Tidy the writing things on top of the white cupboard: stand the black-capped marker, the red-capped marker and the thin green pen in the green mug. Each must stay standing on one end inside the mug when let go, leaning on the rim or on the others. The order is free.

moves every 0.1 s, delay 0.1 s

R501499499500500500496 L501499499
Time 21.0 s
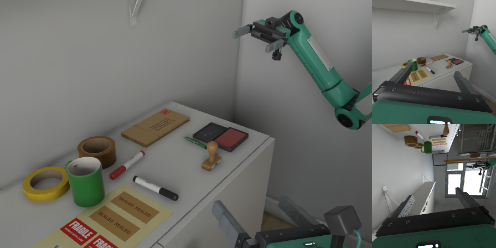C530 R543578503430508429571513431110e642639514 L521594350461507592590523536110e616626255

R495501496501500499500
R485503490502499498490
R473506484503499497500
R463510479504499495488
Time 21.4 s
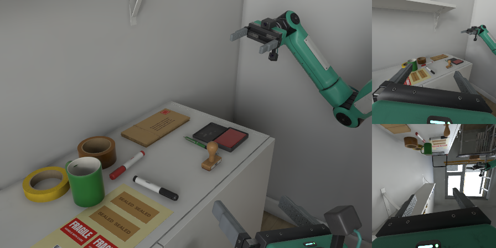C530 R536579499431512429572513432096e638637516 L521594350461508592590523536110e616626255

R458512476505498494500 L501499500
R457514475506498494489
R458515476506498494500
R459516477506498494488
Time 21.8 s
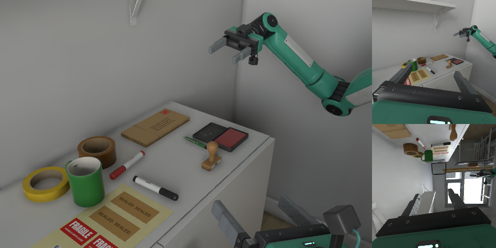C530 R517586489435524428576511436073e628628522 L521594350461508592590523536110e616626255

R458518477506498493500
R458519477506499493490e463482503
R459520477506499493500e461486497
R461521478506498494493e460489492
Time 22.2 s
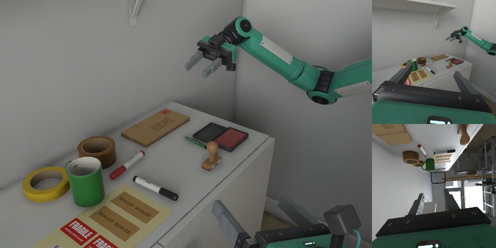C530 R499595479441537429579508439051e612620524 L521594350461508592590523536110e616626255

R461523478506498494500
R462525478506498493500
R462527478507498493500
R464529479507498493500
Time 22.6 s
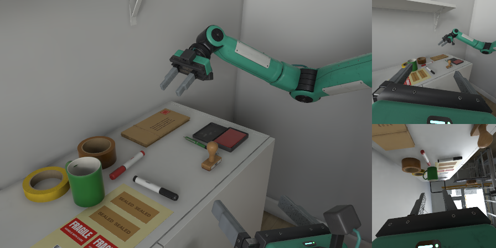C530 R481607470448550430582506443044e595617517 L521594350461508592590523536110e616626255

R466532479506498493500
R468534480506498493500
R471537481506498494500
R474540482506499494500
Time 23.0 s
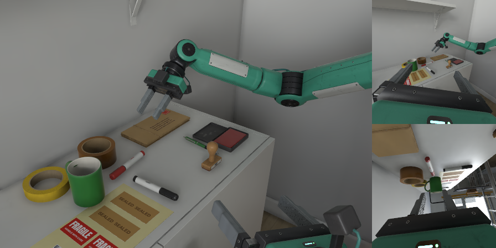C530 R467623462456561433584502446044e580616505 L521594350461507592590523536110e616626255

R480540484505499495500
R485537487504499497500
R491530491
R496521494
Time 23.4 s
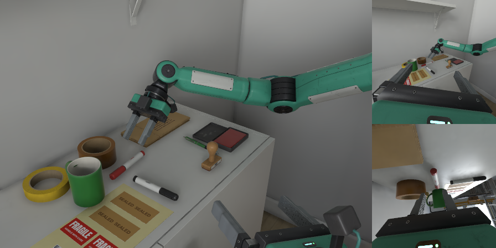C530 R460639456461566436585500448044e573617496 L521594350461507592590523536110e616626255

R499511498
hold
hold
R501499499
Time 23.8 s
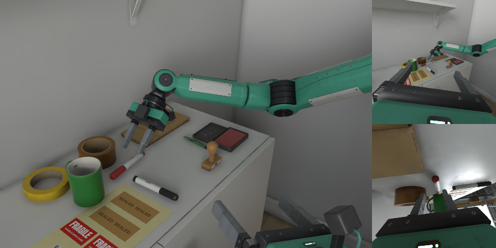C530 R459642455461566436585500448044e573618495 L521594350461507592590523536110e616626255

hold
hold
R502498499
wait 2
R501498500
